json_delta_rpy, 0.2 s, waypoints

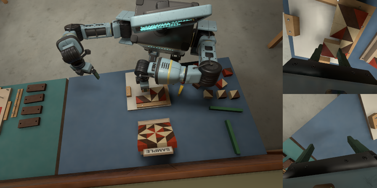R 457 -381 171, -1 0 -100, 0 100 0, 110. L 422 -37 104, -1 -1 -100, 93 37 -2, 47. Base. Camera 795 122 937, -35 -18 -92, -27 96 -9

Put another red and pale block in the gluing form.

{"right": {"position": {"x": 0.2, "y": 0.0, "z": -0.3}}, "left": {"position": {"x": -1.4, "y": 1.7, "z": -16.0}, "rotation": {"roll": 1.1, "pitch": -0.9, "yaw": -1.0}, "grip": 0.34}, "base": {"forward": -0.1, "left": 0.0, "turn_left": 0.0}}
